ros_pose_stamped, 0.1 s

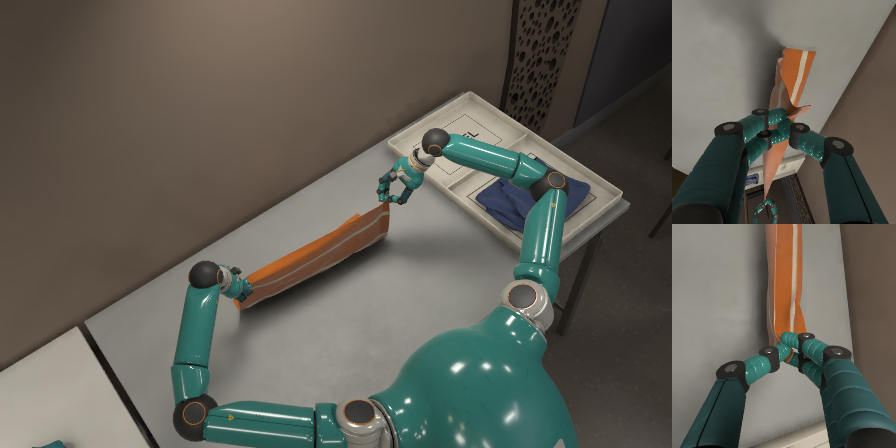R 585 -225 1022, 31 44 -84, 94 1 34, 0, tips 0 -1 142, 12 4 145, -12 4 145. L 598 231 1004, 33 -39 -86, 94 8 32, 0, tips 0 1 141, 12 -5 145, -12 -1 143. Base. Camera -364 495 2367, 55 -32 -77, -57 -82 -7
right_pose: {position: {x: 0.5851, y: -0.2249, z: 1.0225}, orientation: {x: -0.648, y: -0.708, z: -0.278, w: 0.038}}
right_gripper: {position: 0.0000}
right_thumb: {thumb_x: 0.0000, thumb_y: -0.0009, thumb_z: 0.1419}
right_index: {index_x: 0.0115, index_y: 0.0042, index_z: 0.1453}
right_middle: {middle_x: -0.0115, middle_y: 0.0045, middle_z: 0.1452}
left_pose: {position: {x: 0.5977, y: 0.2312, z: 1.0037}, orientation: {x: 0.678, y: 0.686, z: -0.026, w: 0.263}}
left_gripper: {position: 0.0000}
left_thumb: {thumb_x: 0.0000, thumb_y: 0.0010, thumb_z: 0.1409}
left_index: {index_x: 0.0115, index_y: -0.0052, index_z: 0.1449}
left_middle: {middle_x: -0.0115, middle_y: -0.0012, middle_z: 0.1431}
base: {forward: 0.0000, left: 0.0000, turn_left: 0.000}

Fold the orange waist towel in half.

right_pose: {position: {x: 0.5663, y: -0.2251, z: 1.0063}, orientation: {x: -0.652, y: -0.707, z: -0.270, w: 0.048}}
right_thumb: {thumb_x: 0.0000, thumb_y: 0.0165, thumb_z: 0.1294}
right_index: {index_x: 0.0115, index_y: -0.0124, index_z: 0.1364}
right_middle: {middle_x: -0.0115, middle_y: -0.0115, middle_z: 0.1366}
left_pose: {position: {x: 0.5796, y: 0.2314, z: 0.9873}, orientation: {x: 0.679, y: 0.689, z: -0.037, w: 0.251}}
left_thumb: {thumb_x: 0.0000, thumb_y: -0.0143, thumb_z: 0.1312}
left_index: {index_x: 0.0115, index_y: 0.0118, index_z: 0.1359}
left_middle: {middle_x: -0.0115, middle_y: 0.0104, middle_z: 0.1368}
base: {forward: 0.0001, left: 0.0003, turn_left: 0.000}
